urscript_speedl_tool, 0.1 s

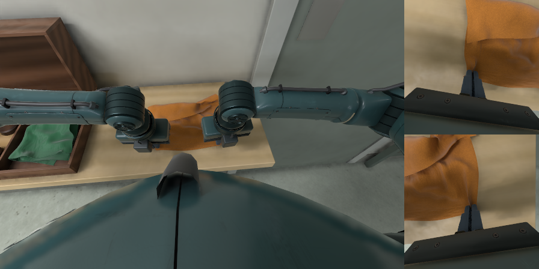R 52 440 289, -4 97 25, 98 0 18, 3. L -132 439 276, 0 96 26, 100 0 1, 2. Base. Head -5 55. Camera 1306, 0 82 57, 100 0 0

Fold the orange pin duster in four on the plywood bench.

speedl(in_tool([0.026, -0.003, -0.056, 0.00, 0.00, 0.00]), a=5) # right
rq_move(241) # right
speedl(in_tool([0.028, 0.009, -0.058, 0.00, 0.00, 0.00]), a=5) # left
rq_move(255) # left
set_base([0.000, 0.000, 0.00])
set_head([0.00, 0.00])
